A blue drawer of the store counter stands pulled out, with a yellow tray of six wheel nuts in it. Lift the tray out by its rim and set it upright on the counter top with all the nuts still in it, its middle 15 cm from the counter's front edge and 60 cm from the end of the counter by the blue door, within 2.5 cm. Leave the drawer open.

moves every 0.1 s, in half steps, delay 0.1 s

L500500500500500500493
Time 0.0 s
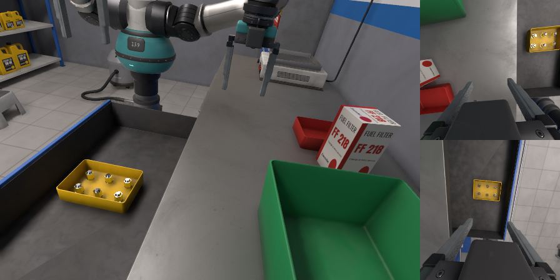C533 R435532388500600500401500516080e392486438 L527549383500600499401500516080e543505446

L494504499
L482512495500500500491
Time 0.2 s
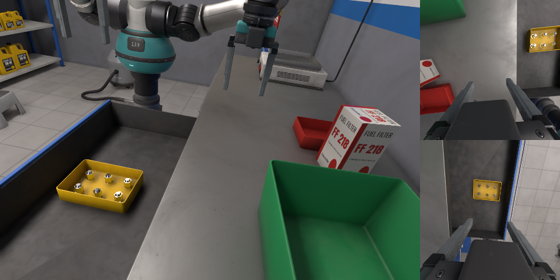C533 R435532388500600500401500516080e392486438 L527549383500600499401500516073e543505446

L465522491
L447534486500500500492
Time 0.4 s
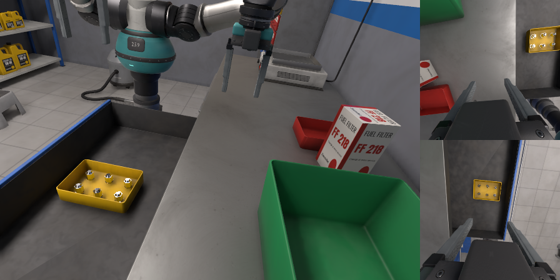C533 R435532388500600500401500516080e392486438 L524550382500600499401500516066e543505446

L432544484
L418552480500500500493
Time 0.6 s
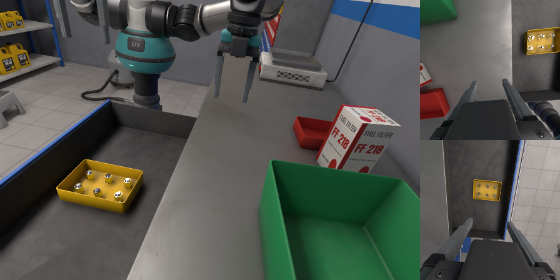C533 R435532388500600500401500516080e392486438 L517555380500600499401500516058e542505444

L412556479
L414556479500500500493
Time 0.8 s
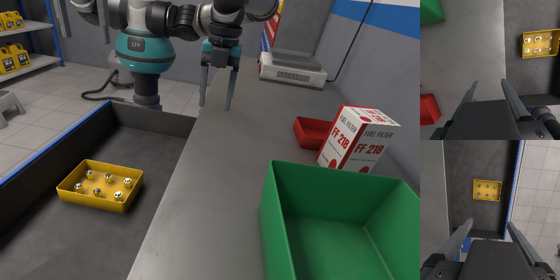C533 R435532388500600500401500516080e392486438 L508561378500600500401500516051e539505440

L414558479
L414560477500500502493
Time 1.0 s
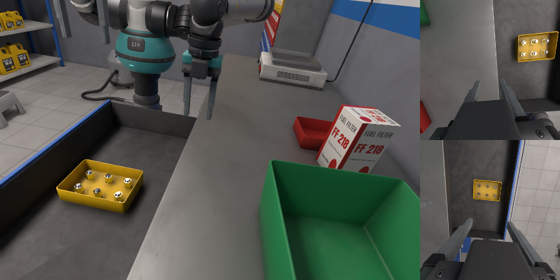C533 R435532388500600500401500516080e392486438 L498567376501600500401501516044e534506435

L416560478
L418564480500500502492
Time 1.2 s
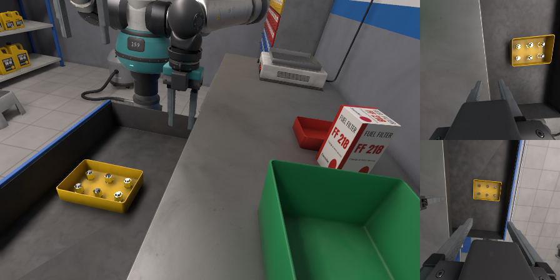C533 R435532388500600500401500516080e392486438 L489574373500600500401500516037e529507429

L420566480
L420568478498500500493
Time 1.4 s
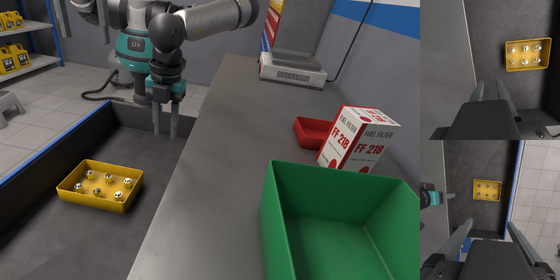C533 R435532388500600500401500516080e392486438 L480581371500600500401500516029e523509424

L426570479
L432574482e436532466
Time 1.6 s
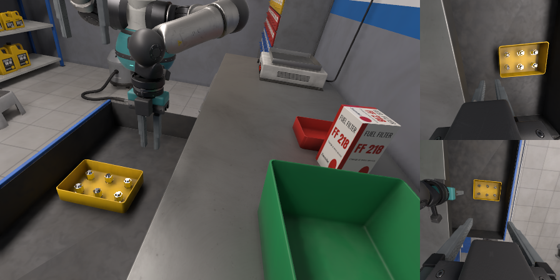C533 R435532388500600500401500516080e392486438 L471589368500600500401500516022e516512419

L448572484
L465566489
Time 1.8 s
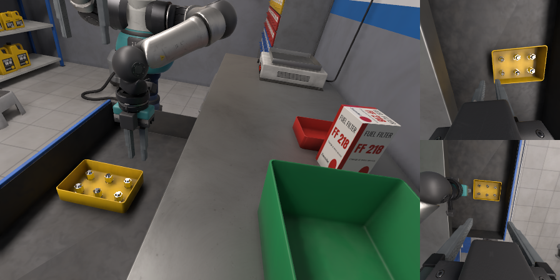C533 R435532388500600500401500516080e392486438 L464597366500600500401500516022e509516415

L481552493
L492534497
